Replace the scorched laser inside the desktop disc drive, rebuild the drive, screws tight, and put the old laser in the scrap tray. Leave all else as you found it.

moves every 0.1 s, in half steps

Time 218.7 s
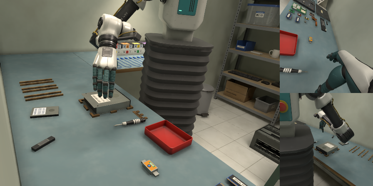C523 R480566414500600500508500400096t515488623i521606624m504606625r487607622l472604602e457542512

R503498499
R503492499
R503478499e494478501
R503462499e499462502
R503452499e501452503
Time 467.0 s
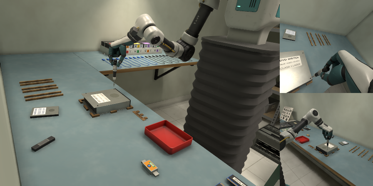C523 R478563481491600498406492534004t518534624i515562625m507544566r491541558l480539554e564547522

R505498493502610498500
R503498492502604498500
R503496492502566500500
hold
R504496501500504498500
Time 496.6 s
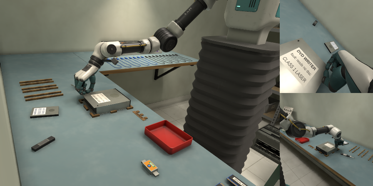C523 R447597460497600496435495424000t517538606i519555608m506543574r490540566l478539560e536534509

Rt500497500i500495500
Rt500499499i500499499m500500499
R502498498t501501498i501498498m500500497r500501498l501500498
Rm500500497r501500497l501500497
Rt501503499i501497499m500500497
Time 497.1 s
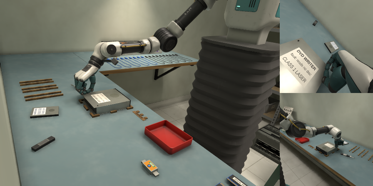C523 R447597460497600496435495424000t518537605i520553607m506543571r490540564l479539557e536534509

R502498500m500500497r500500497l500500497
Ri500498499m500500497r500500497
Rm500500497r500500497l500500498
Rm500500497r500501497l500501498
Rm500500497l500501498
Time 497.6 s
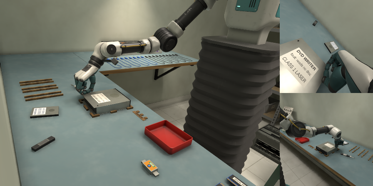C523 R447597460497600496435494424000t518538605i519553607m506543567r490540559l478540554e536534509

hold
Rm500501498r499501499l500501499
hold
hold
Rr500501499l501499500
Rt500502500
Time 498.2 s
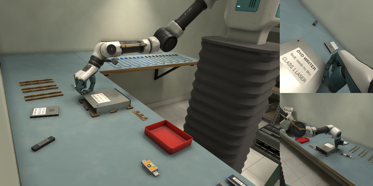C523 R447597460497600496435494424000t518538605i519552607m506544564r490542558l478541553e536534509

hold
hold
hold
hold
hold
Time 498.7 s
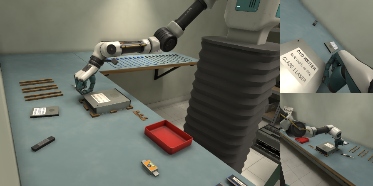C523 R447597460497600496435494424000t518538605i519552607m506544564r490542557l479540553e536534509

hold
hold
R502496500
R504494499
hold
hold
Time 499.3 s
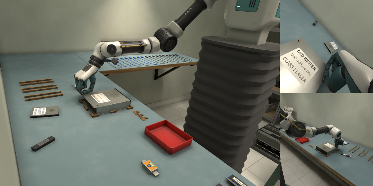C523 R447597460497600496435495424000t518538605i519553607m506544564r490542557l479540553e536534509

hold
R502494500
R500492502
hold
hold
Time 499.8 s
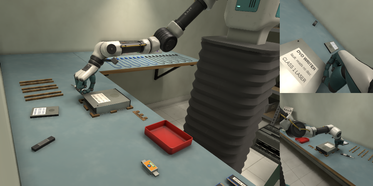C523 R447596460497600496435495424000t518538605i519553607m506544564r490542557l479540553e536534509

hold
R502498500
R502502498
hold
hold
Rt500501500l500499500
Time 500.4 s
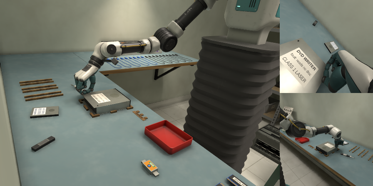C523 R447597460496600496435494424000t518538605i519553607m506544564r490542557l479540553e536534509

Ri500499500l500499500
Rt500499500i500501500l500501500
Rt500496500i500504500l500501500
hold
hold
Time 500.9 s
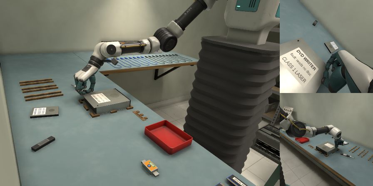C523 R447597460497600496435494424000t518535605i519556607m506544564r490542557l478541553e536534509

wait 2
R504496502t500499501
R504494502
hold
R504494501
hold
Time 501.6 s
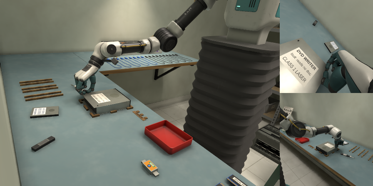C523 R447597460497600496435495424002t518534606i519556607m506544564r490542557l478541553e536534509

Rt500501500i499502500m500500502r500500502l501500502
Rm500499506r500498503l501498503
Ri499502501m500499507r500498506l501498503
Rt500500501m500500506l501498503
R500494500m500500504r500500504l500500502
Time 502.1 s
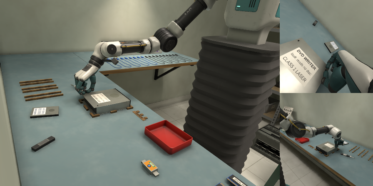C523 R447597461497600496435495424002t518535606i518559608m506543571r490540563l479538556e537534509

Rr500500502l500500502
R502496498r500500502
Rm500500501l501500502
hold
R504496501r500500501l500501501
hold
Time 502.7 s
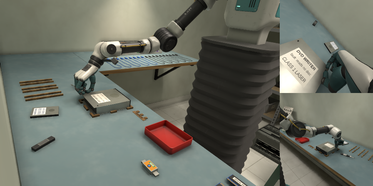C523 R447596460497600496435495424002t518535607i518559608m507543574r490540566l479539559e536534509

hold
R502498500
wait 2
Rt500504500i501495500
hold
Ri501495500
Rt500498500i500499500
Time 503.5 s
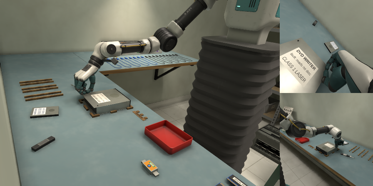C523 R447597461497600496435495424000t518538606i519554608m507543574r490540566l478539559e536534509

Rt500500499i500499499m500500499r500500499l501500499
Rt500501498i500498498m500500497r500500497l501500497
Rt500503498i500496498
R502498500t500503499m500500497r500500497l500500497
Rm500500497r500500497l500500498
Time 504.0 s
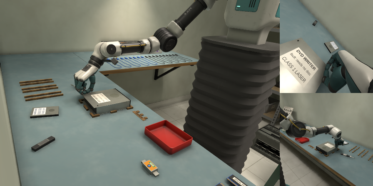C523 R447597460497600496435494424000t518538605i519553607m507543571r490540563l479539556e536534509

Rm500500497r500500497l500500498
R504500501m500500497r500500497l501501498
Rm500500497l501501498
hold
Rm500501498r500501499l500501499
hold
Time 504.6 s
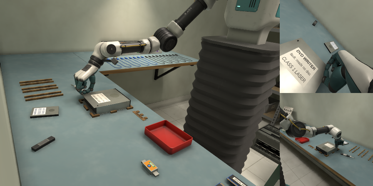C523 R447597460496600496435494424000t517538605i519553607m507544565r490540559l479541553e536534509

Rr500501499l501499500
Rt500502499m500500499l501499500
hold
hold
hold
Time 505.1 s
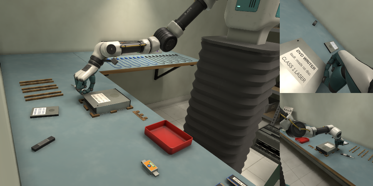C523 R447597460496600496435494424000t517538605i519552607m507544564r491541558l479540553e536534509

Rt501502500
hold
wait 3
R504496499
hold
hold
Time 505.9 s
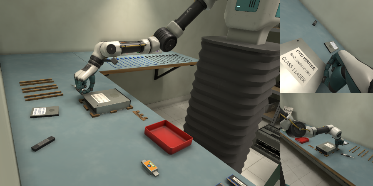C523 R447597460497600496435495424000t517538606i519552607m507544564r491541558l479540553e536534509

R504494501
hold
hold
hold
R504498499
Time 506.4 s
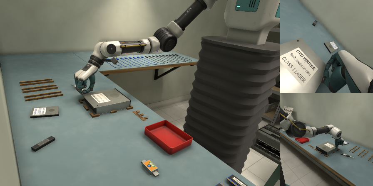C523 R447596461497600496435495424000t517538606i519552607m507544564r491541558l479540553e536534509

R504500499
R504500499
hold
hold
Rt500501500i500499500
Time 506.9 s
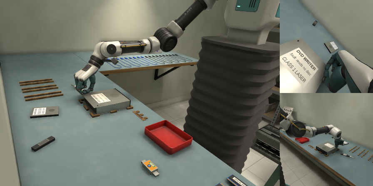C523 R447597460497600496435494424000t517538606i519552607m507544564r491541558l479540553e536534509

Rt499500500i500499500
Rt500498500i500502500
Rt500496501i499504500
hold
R502498500t501497500
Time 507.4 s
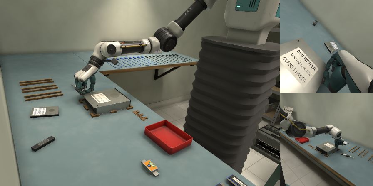C523 R447597460497600496435495424000t517536606i519556607m507544564r491541558l479540553e536534509

Rt500497500i500501500
hold
Rt500498501
Rt500498501
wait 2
R504494501
R504492501t500499502
hold
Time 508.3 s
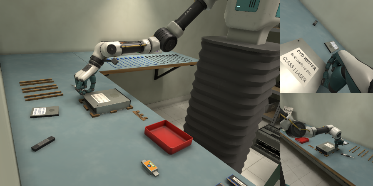C523 R447597460497600496435495424003t517533606i519557607m507544564r491541558l479540553e536534509

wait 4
Rt500500499
hold
Rt500501499i500502500m500500501r500500501l500500501
Rt500502500m500499505r500499503l500499503
Rm500500506r500498503l500499504
R502494498m499500506r500498503l500499503
Ri499501500m499500505r500500502
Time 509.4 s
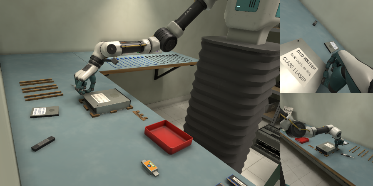C523 R447596460497600496435495424002t517535606i519559607m507544570r491539562l479539556e536534509

Rr500500502l500500502
Rm500500502
Rr499500502l500500502
hold
Rr500501501
Rm500500501r500501501
Rr500501501
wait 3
R502498500
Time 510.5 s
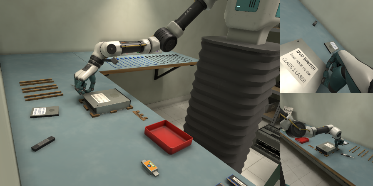C523 R447596460497600496435495424002t517535606i518560607m506543574r490540566l479539559e536534509

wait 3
R504496501
hold
R504498501
hold
hold
Rt500504500i500496500
hold
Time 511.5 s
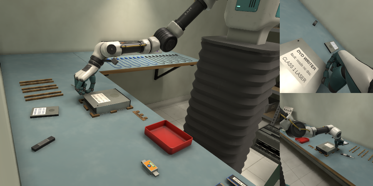C523 R447597460497600496435495424000t517537606i518558608m506543574r490540566l479539559e536534509

Ri500495500
Rt500497500i500495500
hold
Rt500499500i500499500
R502498500t501504498i501498498m500500498r500500498l500501498
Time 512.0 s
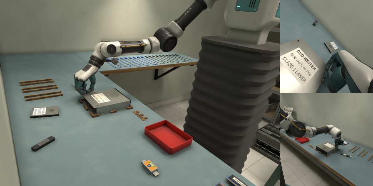C523 R447597460497600496435495424000t517536606i519553608m506543574r490540566l478539559e536534509

Ri501497498m500500497r500500497l501500497
Rm500500497r500500497l501501497
R502498498i500498499m500500497r500500497l501501498
Rt500503500m500500497r500500497l500500498
Rm500500497r500500497l500500498
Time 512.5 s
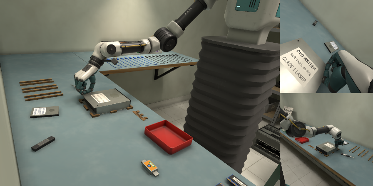C523 R447597460497600496435494424000t517537605i519552607m506543569r490540561l479540555e536534509

Rm500500497r500500497l500500498
Rm500500497r500501498l500501498
hold
Rm500501498r500501499l500501499
hold
Rr499501499l501499500
Rl501499500
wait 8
R502496498
R502494500
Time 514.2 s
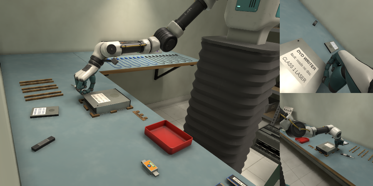C523 R447597460497600496435495424000t517538605i519553607m506544565r490542558l479540553e536534509

hold
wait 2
R500492500
hold
hold
R502496498
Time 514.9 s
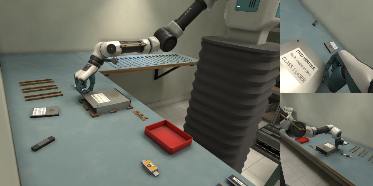C523 R447596460497600496435495424000t518538606i519553607m506544565r490542558l479540553e536534509

R504500499l500499501
hold
Rt500502499
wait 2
Rt500501500i500499500
Rt500501500i500500501
Rt500498500i500502500
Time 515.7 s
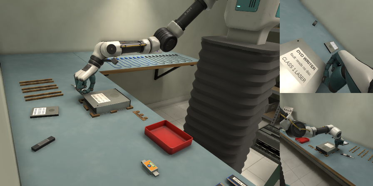C523 R447596460497600496435494424000t517538606i519553607m506544565r490542558l478539553e536534509

Rt500496500i500504499
hold
hold
Rt500498501
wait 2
R502494500t500498501
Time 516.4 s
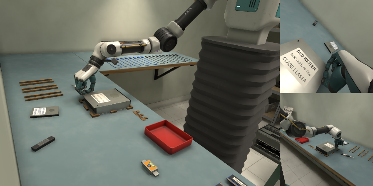C523 R447597460497600496435495424002t517534606i519557606m506544565r490542558l478539553e536534509

R502492500
hold
Rt500502500i499502501m500499503r500500502l500500502
Rm500500506r500499504l500500503
Ri499502501m500500506l501500503
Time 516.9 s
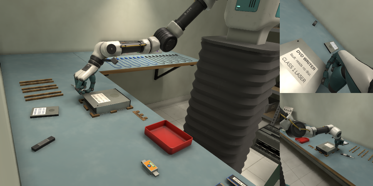C523 R447596460497600496435495424002t517534607i518558607m506544569r490541561l478539556e536534509

R504494501500504500500m500500505l501501503
R504494501500528500500r500500502
R504496501500552500500m500500502l500500502
R504496501500564502500m500500502r500500502
R504496501502568502500r500500502
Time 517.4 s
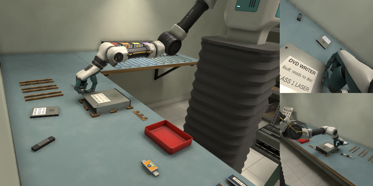C523 R447596461495600497412495453002t517535606i518559608m507543574r490541564l478539559e542538507

R504496499502568502500r500500502l501500501
R504498499500566500500r500500502
R502498500500566500500
R502496500502568502500
R504496501502568502500
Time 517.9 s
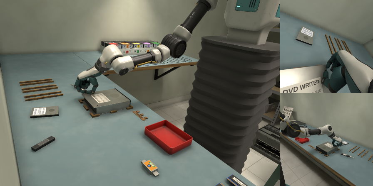C523 R447596461494600501401494512002t517535606i518559608m507543574r490541566l479539560e546538496

R504496499500564502500
R502494498500540500500
hold
hold
hold
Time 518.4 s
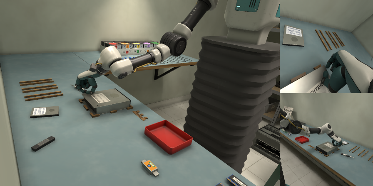C523 R447596461495600502407494535002t517535606i518559608m507543574r490541566l479539560e544535489

R504498502
R506500503
hold
hold
hold
R502496498
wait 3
R502494498
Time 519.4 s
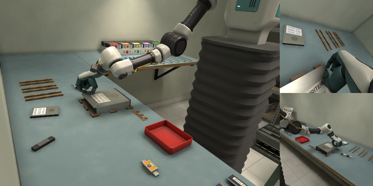C523 R448597461495600502406494535002t517535606i518559608m507543574r490541566l479539560e544535489

hold
hold
R502496500
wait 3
R502496502
hold
R502496500
hold
hold
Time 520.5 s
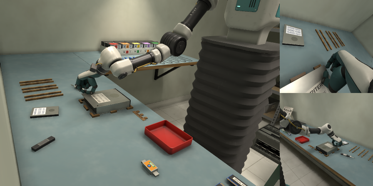C523 R447596461495600502406494535002t517535606i518559608m507543574r490541566l479539560e544535489

hold
R502498500
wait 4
R504498501
hold
hold
Rt500504500i500495500
hold
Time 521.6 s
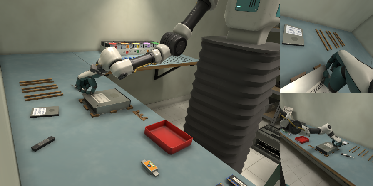C523 R447597461495600502406494535000t517537606i518557608m507543574r490541566l479539560e544535489

Rt500501500i501495500
R502498500t500497500i500495500
Rt500500499i500499499
Rt501502498i501498498m500500497r500500497l500500497
hold
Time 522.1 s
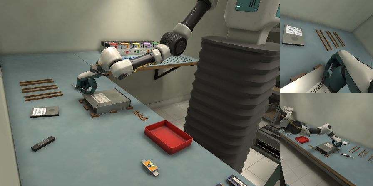C523 R447597461495600502406494535000t518537605i519553607m507543572r490541564l479539558e544535489

Rt500504499i500498499m500500497r500500497
Rt500502500m500500497r500500497l501501498
Rt500501501i500499500m500500497l501501498
Rt500501500m500500497r500501498l500501498
Rl501499500
